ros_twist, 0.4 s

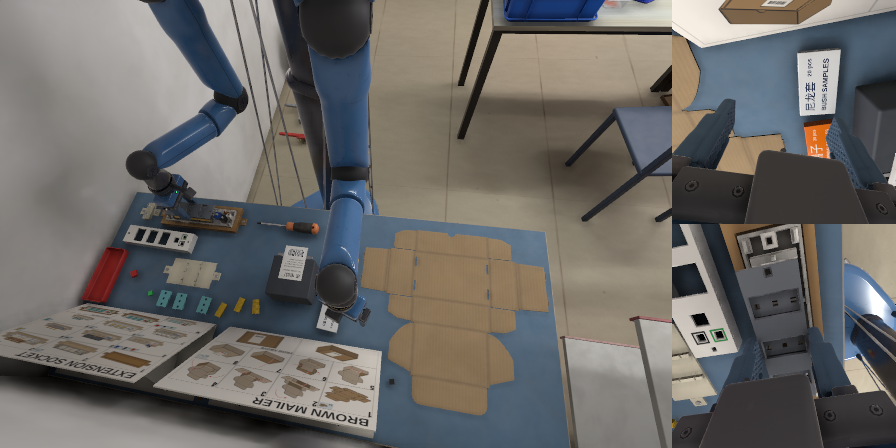R 347 -229 71, 0 0 -100, -94 -34 0, 48. L 387 360 107, 0 0 -100, 0 -100 0, 94. Base. Camera 504 496 921, -34 -30 -89, -50 86 -10

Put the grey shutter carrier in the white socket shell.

right_twist: {linear: {x: -0.006, y: -0.018, z: -0.017}, angular: {x: 0.00, y: -0.01, z: 0.01}}
right_gripper: {position: 0.043}
left_twist: {linear: {x: 0.000, y: 0.000, z: 0.000}, angular: {x: 0.00, y: 0.00, z: 0.00}}
left_gripper: {position: 0.094}
cmd_vel: {linear: {x: 0.000, y: 0.000}, angular: {z: 0.000}}
